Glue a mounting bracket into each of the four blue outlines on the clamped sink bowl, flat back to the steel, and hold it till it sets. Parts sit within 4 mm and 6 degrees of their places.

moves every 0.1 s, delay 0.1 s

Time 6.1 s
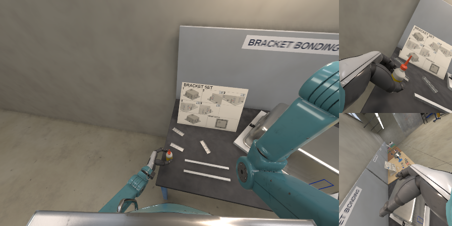C547 R615542315553524581580519443096t515488623i521606624m504606625e567598279 L500667322588538530532500405037t516481625i521429625m504429625e434614232 E501548

Lt500495500i500505500m500505500
Lt500498499i500501499m500501499
Lt500493499i500503499m500501499
Lt501490498i500504499m500502499
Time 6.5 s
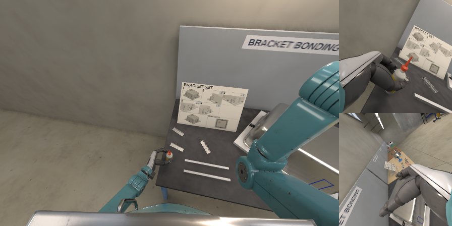C547 R615542315553524581580519443096t515488623i521606624m504606625e567598279 L500667322588538530532500405032t515479625i521433625m504432625e434614232 E501548

hold
Li500506499m500504499
hold
hold
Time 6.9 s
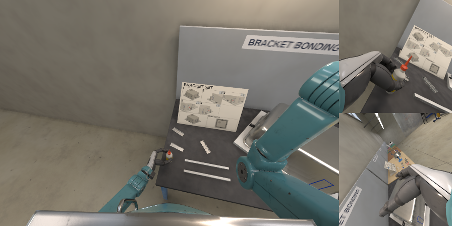C547 R615542315553524581580519443096t515488623i521606624m504606625e567598279 L500667322588538530532500405030t515477624i521433626m504431625e434614232 E501548

L500494500
L500487500
L500478500
L499470501502499500500
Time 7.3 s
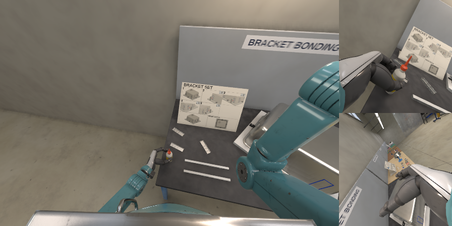C547 R615542315553524581580519443096t515488623i521606624m504606625e567598279 L500662322588538530532500405030t515477625i521433626m504432625e432614230 E501548

L493461501511497498500
L486454502520495495500
L482451502524492494500e511497477
L479450501524490493500e517497477
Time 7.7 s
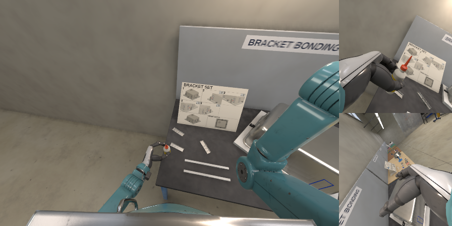C547 R615542315553524581580519443096t515488623i521606624m504606625e567598279 L495643323587524544540520410030t515477625i521433626m504432625e434613221 E501548

L477451499523489493500
L476452498522488493500
L474453498520486494500
L473454498518486494500
